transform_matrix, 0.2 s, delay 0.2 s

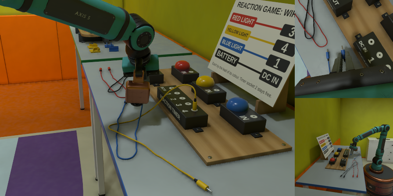R 577 219 65, 29 35 -89, 88 -47 10, 10. Camera 174 -626 418, 41 83 -39, 90 -44 1
matrix: 0.381 0.879 0.285 0.577 0.815 -0.465 0.346 0.219 0.437 0.101 -0.894 0.065; gripper: 0.010

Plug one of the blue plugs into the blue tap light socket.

matrix: 0.014 0.783 0.622 0.618 0.976 -0.145 0.161 0.148 0.216 0.605 -0.767 0.125; gripper: 0.000
